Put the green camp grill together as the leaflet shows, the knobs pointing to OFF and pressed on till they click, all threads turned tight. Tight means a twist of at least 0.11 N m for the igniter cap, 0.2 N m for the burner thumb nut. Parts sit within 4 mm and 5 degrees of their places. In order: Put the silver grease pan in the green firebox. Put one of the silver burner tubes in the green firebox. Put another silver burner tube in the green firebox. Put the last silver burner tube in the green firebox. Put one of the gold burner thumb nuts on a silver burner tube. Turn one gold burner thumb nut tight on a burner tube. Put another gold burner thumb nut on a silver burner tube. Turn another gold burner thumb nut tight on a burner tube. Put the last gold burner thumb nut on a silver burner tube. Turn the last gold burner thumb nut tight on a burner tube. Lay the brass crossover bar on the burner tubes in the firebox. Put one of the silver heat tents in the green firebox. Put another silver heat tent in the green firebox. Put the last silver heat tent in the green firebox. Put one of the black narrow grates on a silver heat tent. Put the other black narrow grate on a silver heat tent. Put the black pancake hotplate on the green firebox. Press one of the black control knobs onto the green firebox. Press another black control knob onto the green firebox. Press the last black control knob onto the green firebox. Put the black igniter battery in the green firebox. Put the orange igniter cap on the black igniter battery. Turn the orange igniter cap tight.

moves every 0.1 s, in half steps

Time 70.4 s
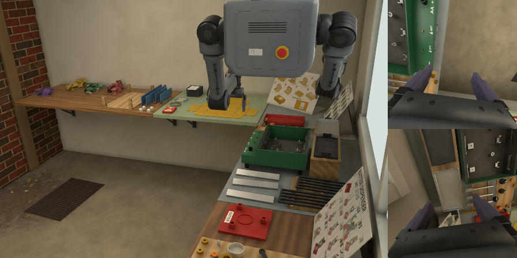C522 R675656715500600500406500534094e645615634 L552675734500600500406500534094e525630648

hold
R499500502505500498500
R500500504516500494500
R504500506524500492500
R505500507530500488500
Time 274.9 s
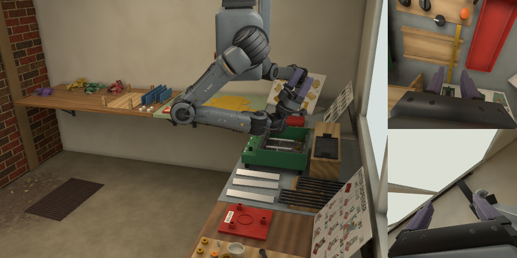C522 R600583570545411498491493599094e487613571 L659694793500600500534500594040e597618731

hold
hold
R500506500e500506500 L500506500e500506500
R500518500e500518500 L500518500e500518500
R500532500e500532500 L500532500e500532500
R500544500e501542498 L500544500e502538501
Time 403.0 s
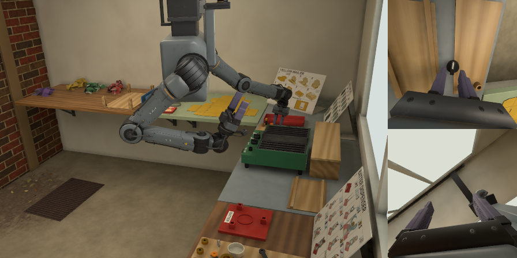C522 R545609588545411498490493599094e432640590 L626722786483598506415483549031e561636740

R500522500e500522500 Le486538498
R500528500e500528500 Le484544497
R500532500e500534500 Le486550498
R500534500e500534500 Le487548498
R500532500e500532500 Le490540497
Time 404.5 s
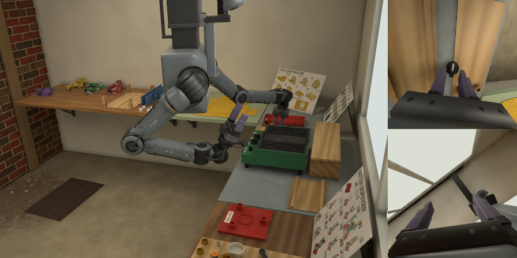C522 R545622588545411498490493599094e432652590 L625725786480598508413479545031e558653739

L494528504501496503500
L495526502
L497514501
hold
hold
hold
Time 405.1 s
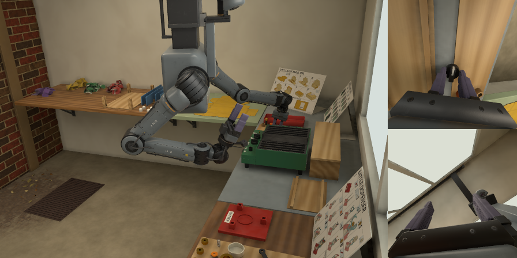C522 R545622588545411498490493599094e432652590 L624730787479597508413478544031e560651740

hold
L500502500500500500469
hold
L500500500
hold
hold
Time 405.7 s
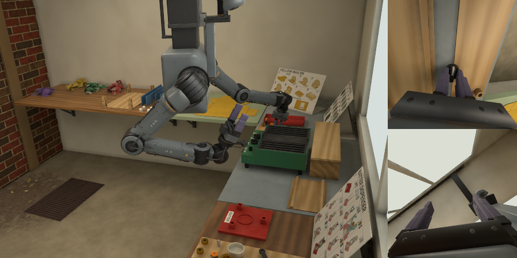C522 R545622588545411498490493599094e432652590 L624730787479597508413478544012e560651740

hold
hold
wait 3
R500496500 L501496498
R500488500e500486500 L501488498e500488500
R500476500e500472500 L500476500e500472500
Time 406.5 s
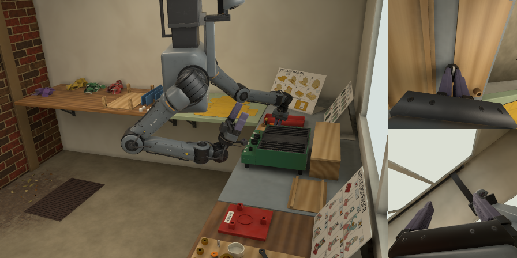C522 R545620588545411498490493599094e432651590 L624728787479597508413478544011e560650740

R500466500e500462500 L499464502e500462500
R500456500e500460500 L500454500e496462500
R500448500e499458502 L500450500e496464500
R500454500e499460502 L500454500e498464499
R500462500e500462500 L500460500e498462499
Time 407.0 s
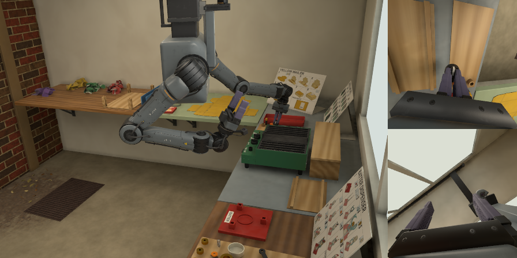C522 R545607588545411498490493599094e432640590 L624715787479597508413478544011e559640740

R500464500e501462498 L500464500e500460500
R500462500e501462498 L500462500e500460500
R500462500e500460500 L500460500e500462500
R500460500e500460500 L500460500e500460500
R500462500e500460500 L500462500e500460500
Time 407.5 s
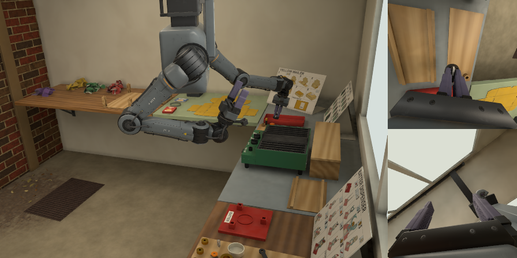C522 R545596588545411498490493599094e432629590 L624704787479597508413478544011e559629740

R500462500e500462500 L500462500e500460500
R500462500e500462500 L500462500e500460500
R500462500e500462500 L500464500e500460500
R500462500e500462500 L500462500e500460500
R500464500e500462500 L500464500e503458499
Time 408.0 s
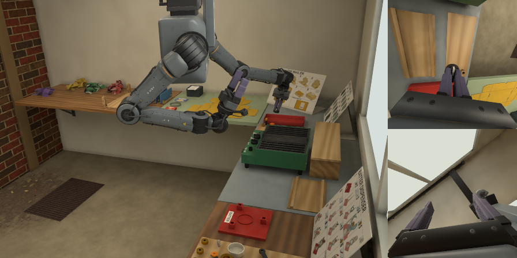C522 R545586588545411498490493599094e432618590 L624693787479597508413478544011e559618740

R500472500e503462499 L500472500e504456500
R500486500e503476499 L500484500e504468500
R500496500
hold
hold
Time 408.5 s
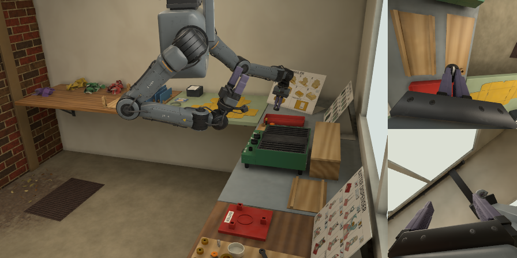C522 R545583588545411498490493599094e432613590 L624691787479597508413478544011e560612740

hold
hold
L487502480498516499500
L473504460495534497500
L454512440491552496500
L447510430491564496500
